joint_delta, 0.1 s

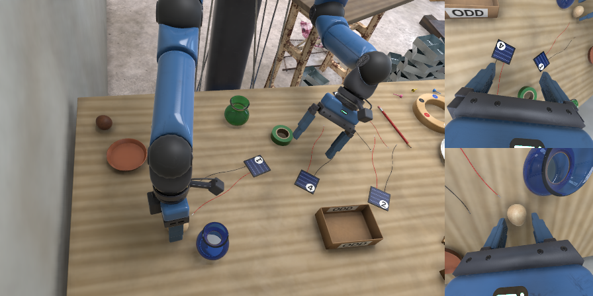R joints 6 42 42 2 -76 75, 686 -268 31, 13 2 -99, 98 16 13, 52. L joints -3 2 106 26 -84 165, 519 97 88, 35 -45 -82, -40 -86 31, 94. Torso joints 708. Base. Camera 976 -290 719, -57 19 -80, 13 98 13

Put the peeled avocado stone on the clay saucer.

R499504482499515505500 B500500500
